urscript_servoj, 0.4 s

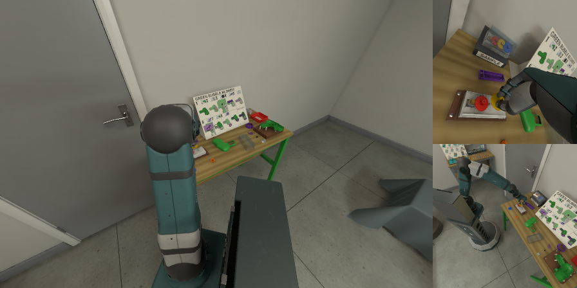R joints 74 15 112 17 0, 221 -519 99, 0 0 -100, 27 -96 -1, 3, tips 15 36 124, 24 54 125, 7 54 125. Torso joints 485. Base. Head -78 40. Camera -43 90 647, 16 -75 -64, -98 -21 0
servoj([1.2978, 0.2582, 1.9471, 0.2955, -0.0033])
rq_move(247)
set_thumb([0.015, 0.036, 0.124])
set_index([0.024, 0.054, 0.125])
set_middle([0.007, 0.054, 0.125])
set_torso([0.485])
set_base([0.000, 0.000, 0.0000])
set_head([-1.3637, 0.7002])

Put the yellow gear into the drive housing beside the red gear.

servoj([1.3004, 0.2644, 1.9569, 0.2764, -0.0006])
rq_move(255)
set_thumb([0.016, 0.040, 0.122])
set_index([0.023, 0.052, 0.124])
set_middle([0.006, 0.052, 0.124])
set_base([0.000, 0.000, 0.0004])
